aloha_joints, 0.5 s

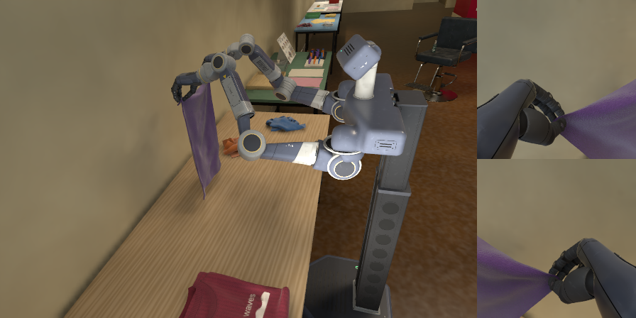R joints 15 102 -37 58 34 -84 23, 696 -152 1388, 44 0 -90, 90 1 44, 0, tips 16 43 122, 21 58 126, 4 56 125, -12 51 122, -28 53 109. L joints 10 105 -44 56 34 -84 30, 695 101 1388, 44 0 -90, -90 -1 -44, 1, tips 18 -42 122, 21 -58 126, 4 -57 125, -13 -51 121, -28 -53 109. Torso joints 621. Base. Camera 104 1086 1801, 31 -79 -54, -95 -31 -9
[0.171, 1.830, -0.762, 0.971, 0.597, -1.462, 0.527, 0.01, 0.018, -0.042, 0.122, 0.021, -0.058, 0.126, 0.004, -0.057, 0.125, -0.013, -0.051, 0.121, -0.028, -0.053, 0.109, 0.256, 1.783, -0.648, 1.005, 0.593, -1.468, 0.400, 0.00, 0.016, 0.043, 0.122, 0.021, 0.058, 0.126, 0.004, 0.056, 0.125, -0.012, 0.051, 0.122, -0.028, 0.053, 0.109, 0.621, 0.000, 0.000, 0.000]

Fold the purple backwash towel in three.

[0.077, 1.884, -0.765, 0.547, 0.596, -1.171, 0.344, 0.00, 0.017, -0.055, 0.116, 0.020, -0.046, 0.121, 0.004, -0.052, 0.123, -0.013, -0.051, 0.122, -0.028, -0.053, 0.109, 0.053, 1.885, -0.724, 0.519, 0.567, -1.164, 0.315, 0.00, 0.017, 0.057, 0.116, 0.020, 0.047, 0.121, 0.005, 0.051, 0.123, -0.012, 0.051, 0.122, -0.028, 0.053, 0.109, 0.620, 0.000, 0.000, 0.000]
